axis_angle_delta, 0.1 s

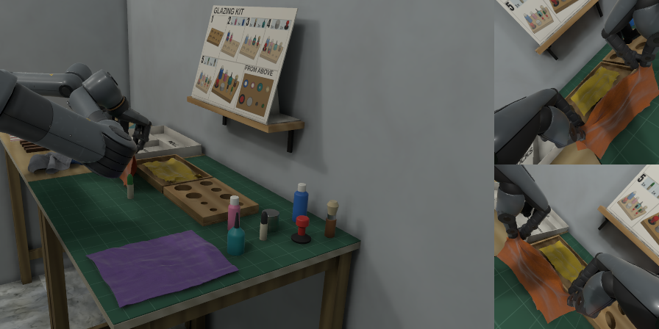R 528 146 132, 0 0 -100, 98 20 0, 0, tips 17 33 123, 24 48 124, 6 44 123, -14 43 56. L 533 321 121, 0 1 -100, -98 21 1, 0, tips 16 -35 125, 24 -51 125, 6 -52 126, -14 -43 56. Base. Camera 49 -1109 531, 55 77 -32, 82 -57 5

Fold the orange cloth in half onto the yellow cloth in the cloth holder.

right position: 0.5 0.0 -1.6; rotation: -0.03 0.95 0.30 0.1; thumb: 0.5 4.0 -2.0; index: -0.2 -2.1 -1.1; middle: 0.0 -1.5 -1.0; ring: 0.0 0.0 0.0
left position: 0.5 0.0 -1.6; rotation: -0.14 0.98 0.12 0.2; thumb: 0.6 -4.4 -2.4; index: -0.2 2.2 -1.1; middle: 0.0 2.2 -1.4; ring: 0.0 0.0 0.0
base: 0.0 0.0 0.0
